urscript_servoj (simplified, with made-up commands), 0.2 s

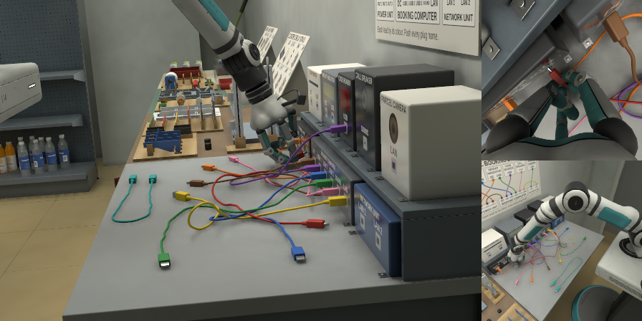R joints -32 60 80 -35 24 -115, 686 327 30, 41 -2 -91, -91 5 -41, 29, tips 0 28 100, 12 -3 148, 12 16 147, -12 16 146, -13 -2 149. Torso joints 710. Base. Camera 515 -1166 379, 3 97 -23, 100 -5 -7
servoj([-0.5635, 1.0413, 1.3890, -0.6045, 0.4264, -2.0066])
rq_move(208)
set_thumb([0.000, 0.028, 0.100])
set_index([0.012, -0.003, 0.148])
set_middle([0.012, 0.016, 0.147])
set_ring([-0.012, 0.016, 0.146])
set_little([-0.013, -0.002, 0.149])
set_torso([0.710])
set_base([0.000, 0.000, 0.0000])

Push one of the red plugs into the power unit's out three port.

servoj([-0.5608, 1.0315, 1.3871, -0.5840, 0.4333, -2.0388])
set_index([0.000, -0.003, 0.142])
set_middle([0.012, 0.017, 0.147])
set_ring([-0.012, 0.017, 0.147])
set_little([-0.001, -0.002, 0.143])
